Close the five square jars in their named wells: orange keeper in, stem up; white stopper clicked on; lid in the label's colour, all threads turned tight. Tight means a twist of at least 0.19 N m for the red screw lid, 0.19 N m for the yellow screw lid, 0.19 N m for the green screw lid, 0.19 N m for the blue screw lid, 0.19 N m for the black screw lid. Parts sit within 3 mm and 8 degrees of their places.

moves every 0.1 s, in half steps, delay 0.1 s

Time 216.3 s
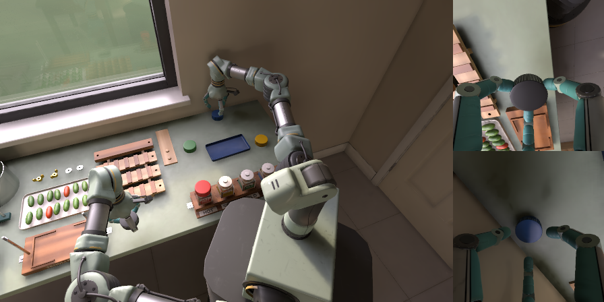C550 R494713509498600507432503427066t500459643i535521643m464520643e553649462 L421708356501600500561499421052t500534640i528483636m470483637e432658287

R500534500
R500548500
R500550500t500503497i496498495m504498495
R500542500t500505494i496497494m504498494
R502532500i496497494m504498494
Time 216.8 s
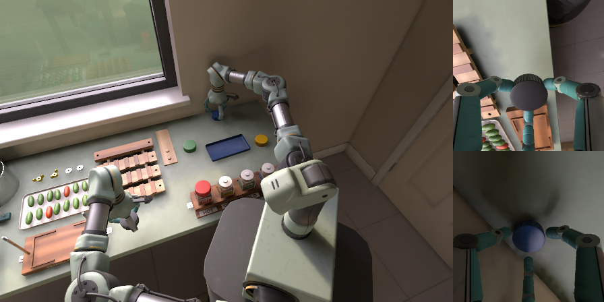C550 R494723509498600507432503427059t500462641i532519639m468519640e551653462 L421708356501600499561499421052t500534640i528483636m470483637e432658287

R502518498t500504495i496498494m504498494 L502496496
Rt500502499i499500500m501500500
Rt500505502i492495499m508495499
Rt500511500i485491496m516491496
Rt500516496i479487490m522487490 Lt500482491i482509493m519512492
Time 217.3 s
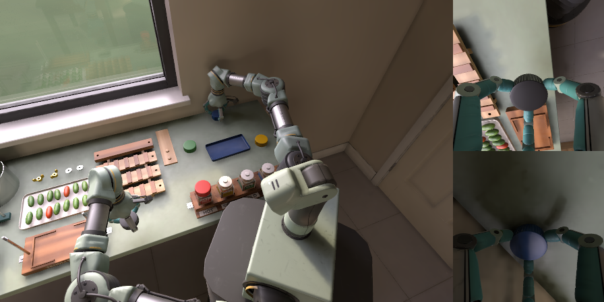C550 R494725509498600507432503427053t500465639i530517637m470517637e551654462 L421708356501600500561499421052t500534640i528483636m470483637e432658287

R502494498500498500500t500517494 L502496498500498500500
R502474496500492500500 L502484498
R502452492500482498500i480489491m519489491 L502472498500496500500
R503436476500454496500 L502468498
R503434460502424494500 L502474496
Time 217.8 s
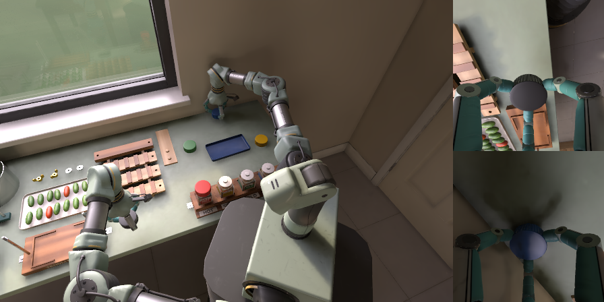C550 R494719509498600506441504419052t500465640i529516637m471517637e552652462 L421705356501600499562499422052t500534639i528482636m470482638e432656287

R503446444502396494500 L502484496
R504460436502380492500
R504472432502372490500
R502476430502368490500e520486499 Li482511493m521513491
R502476430502368490500
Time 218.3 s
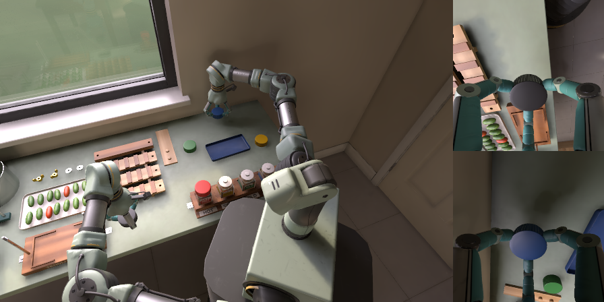C550 R495711496498600507524507403052t500465640i529516637m471517637e560649462 L421703356501600499563499422052t500533639i528482636m470482638e432655287

R502474430502368490500
R504476430502370490500
R504476430502370490500
R502476430500370490500
R502474430500368490500
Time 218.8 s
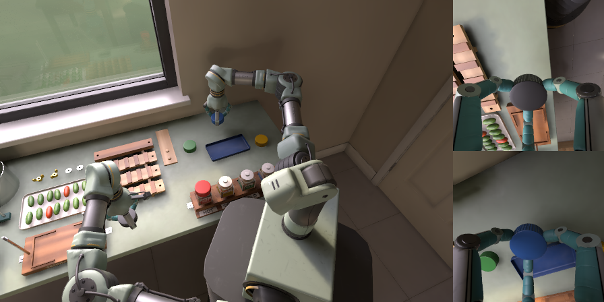C550 R495706481499600507595504468052t500465640i529516637m471517637e565648462 L421703356501600499563499422052t500533639i528482637m470482638e432655287

R502476430500368490500
R502476430500368490500
R504476430500370490500
R504474430500370490500
R502474430500370490500t500518493
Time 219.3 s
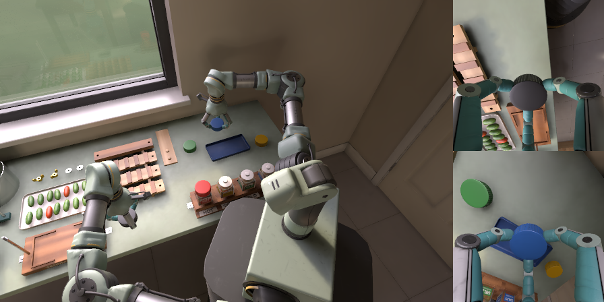C550 R495702466499600507579496562052t500465640i529516637m471517637e566646461 L421703356501600499563499422052t500533639i528482637m470482638e432655288

R502474430500368490500
R502476430500368490500
R502476430500368490500
R502476432500370490500
R502478432498370490500
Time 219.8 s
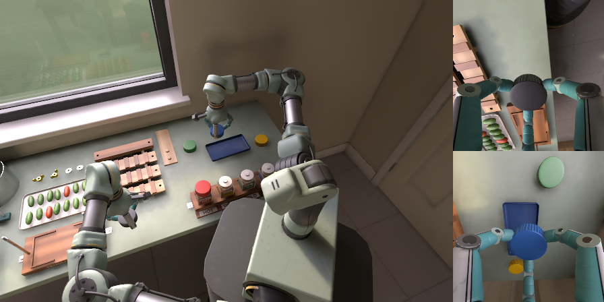C550 R495697451500600508491492599052t500466640i529517637m471517637e564642461 L421703356501600499563499422052t500533639i528482637m470482638e432655288

R504492438498376490500
R503508448500384492500
R503528466500408494500
R503540480500434494500t500518492i481489492m519489492
R502532492498464496500
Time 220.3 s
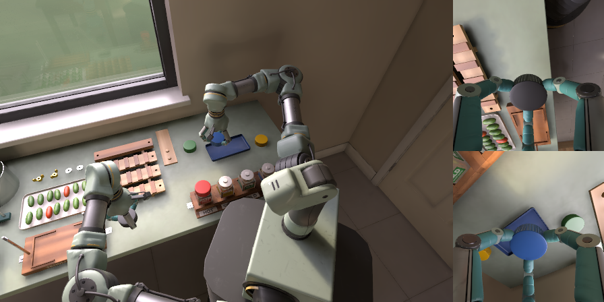C550 R495700442500600507422495563052t500466640i529517637m471517637e562641461 L421703356501600499563499422052t500533639i528482637m470482638e432655288

hold
hold
hold
hold
B500500498
B500500492
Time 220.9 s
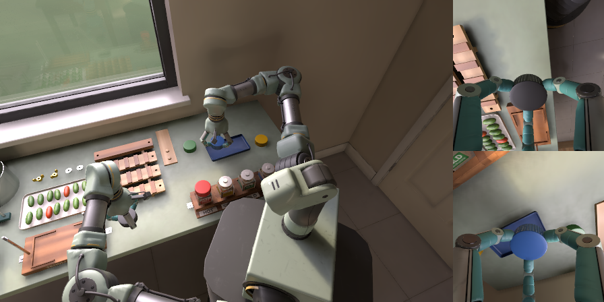C550 R495702441501600507418497558052t500466640i529517637m471517637e562641461 L421703356501600499563499422052t500533639i528482637m470482638e432655288

B499499484
B498498474
B498498466
B498498457
B497497450
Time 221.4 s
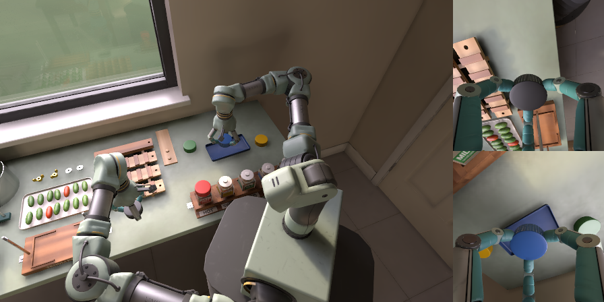C550 R510703447501600506425497566052t500466640i529517637m471517637e578642459 L427703370501600499554499416052t500533639i528482637m470482638e431655301

B496497443
B496497437
Li481510492m521512491 B496497431
B496496427
B495496423
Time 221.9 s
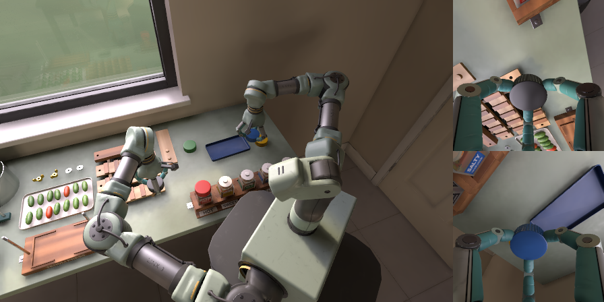C550 R545702453503600506443497582052t500466640i529517637m471517637e614642449 L446703399501600499532499405052t500533639i528482637m470482638e433655331

B495496420
R500496496502498500500t500518491 B495496418
B495496418
B495496418
R500496496500500500500 B495496419
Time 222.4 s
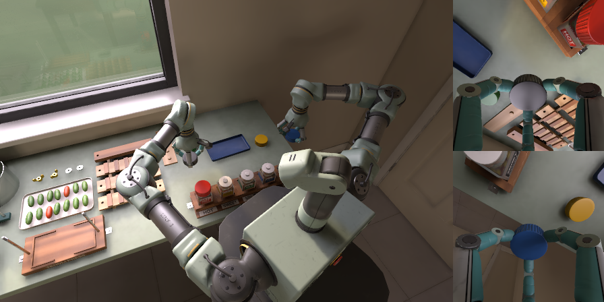C550 R586703450504600505467496594052t500467639i529518637m471518637e654641424 L476703424500600499505499400052t500533639i528482637m470481638e446655366

B495496421
B495496424
B496497428
B496497433
B496497439
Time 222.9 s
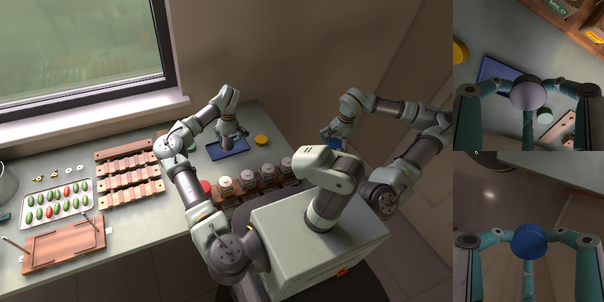C550 R628702433506600504498496600052t500467639i529518637m471518638e683642391 L516703443500600499474499403052t500533639i528482637m470481638e467655393

B497497446
B497498453
R498498500 B498498461
B498498469
B499499477
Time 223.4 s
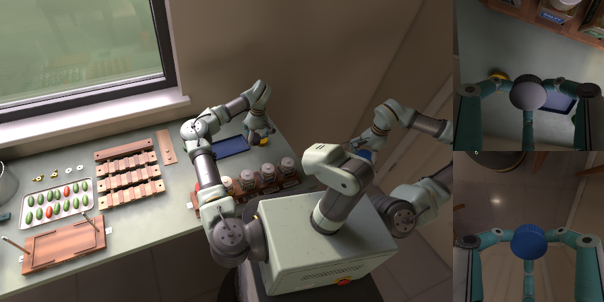C550 R647702420506600503513496599052t500467639i529518637m471518638e695641369 L537703447500600499459499409052t500533639i528482637m470481638e482655406

B499499486
Ri482487492m519488492
hold
hold
hold
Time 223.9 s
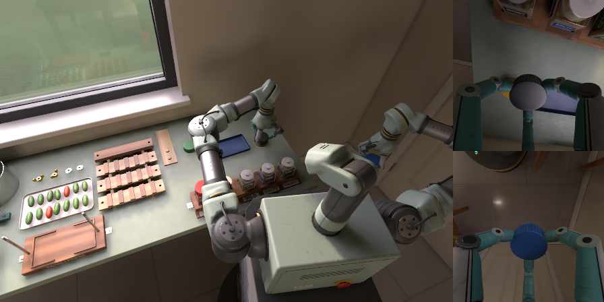C550 R651703417506600503517496599052t500467639i529517637m471518638e697641365 L542703447500600499456499410052t500533639i528482637m470481638e485655408

hold
L500494496
L506478488500506500500
L515460476500514500500
L531458457500526500500
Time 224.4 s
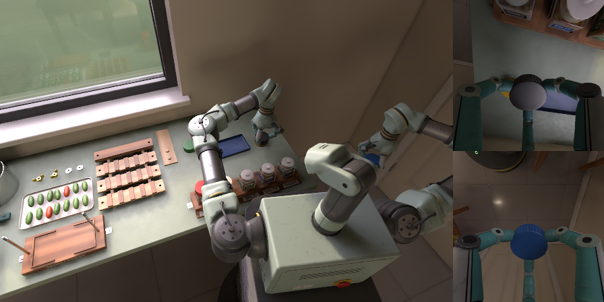C550 R651703417506600502517497599052t500467639i530517638m471518638e697642365 L543700446500600499453499412052t500533639i528482637m470481638e485653408

L546468441500536500500
L556480431500542500500
L558486427500546498500
L558486427500546498500
L558486425500546498500
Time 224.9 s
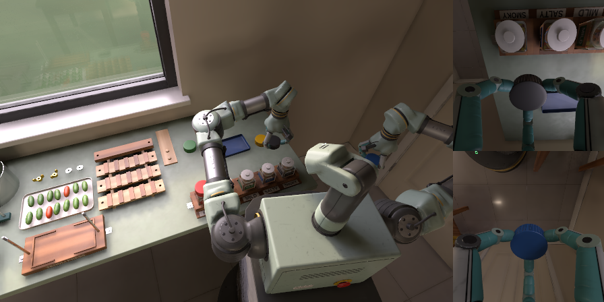C550 R651703417506600502517496599052t500467639i530517638m471518638e697641365 L555696432500600499429499430052t500533639i528482637m470481638e490649409

L558486425500546500500
L556490429500544500500
L544504441500538500500
L531518459500528500500
L515518476500516498500
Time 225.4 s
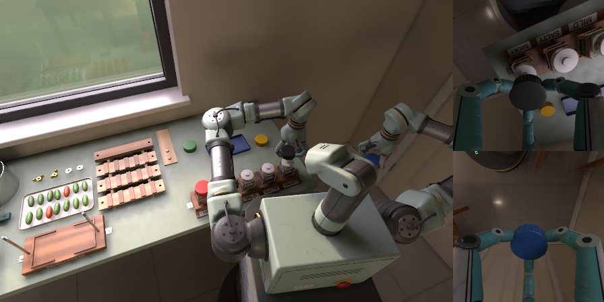C550 R651703417506600503517496599052t500467639i530517638m471518638e697641365 L566695419499600500411499455052t500533639i528482637m470481638e498648410

hold
hold
L498498498
hold
L498500498
L496510498
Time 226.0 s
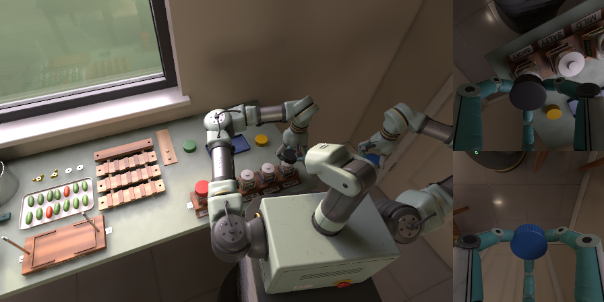C550 R651703417506600502517496599052t500467639i530517638m471518638e697641365 L567697418500600499410500457052t500533639i528482637m470481638e498650410

L496520496500500502500
L496528496
L498528496
Ri481488492 L498526498
L498520498
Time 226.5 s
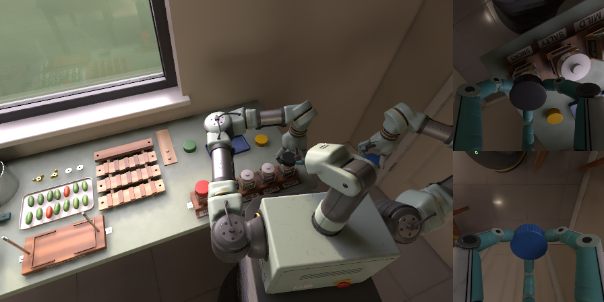C550 R651703417506600502517496599052t500467639i530518638m471518638e697641365 L567703417499600499409499457052t500533639i528482637m470481638e498654410

L496512498
hold
hold
L498500498500546500500
L496500498500592500500
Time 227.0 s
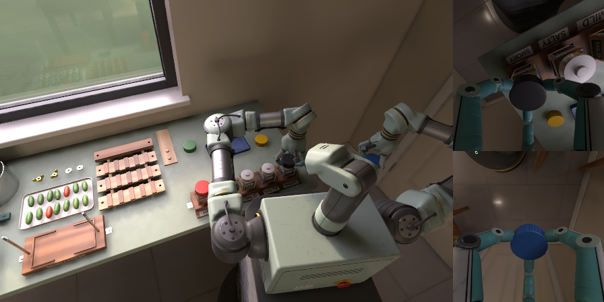C550 R651703417506600503517496599052t500467639i529518638m471518638e697641365 L567704417499600500407499463052t500533639i528482637m470481638e498654410

L496500500500626500500
L496500500500636500500
L498500500500636500500
L498500500500636500500
L498500500500636502500
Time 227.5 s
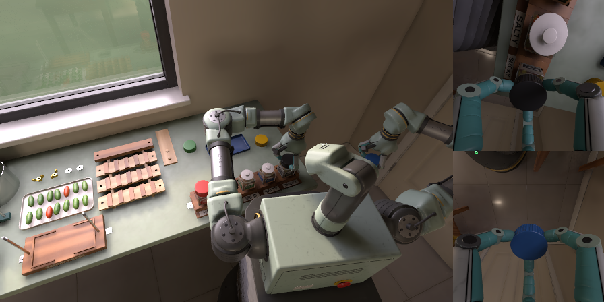C550 R651703417506600502517496599052t500467639i529518638m471518638e697641365 L566704418500600500417500556052t500533639i528482637m470481638e497647409

L498500500500636502500e502474496
L498500498500638502500
L498500498500638500500
L498500498500636500500
L498500498500636500500
